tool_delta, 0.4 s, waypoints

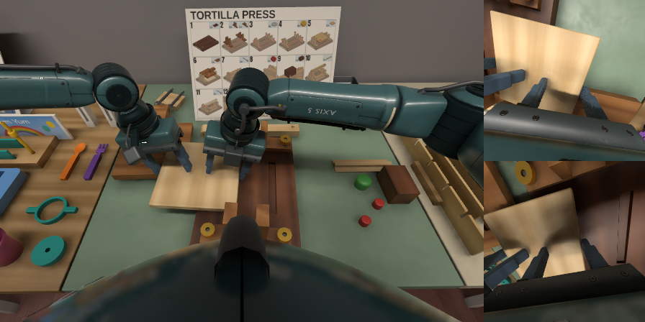R -35 423 316, -22 98 2, 97 22 -6, 64. L -156 422 324, 21 98 -1, -98 21 5, 64. Base. Head 0 51. Camera 501, 0 78 63, 100 0 0

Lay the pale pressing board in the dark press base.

R500572479504499499496 L500406515504501500496 B500500500 E501499
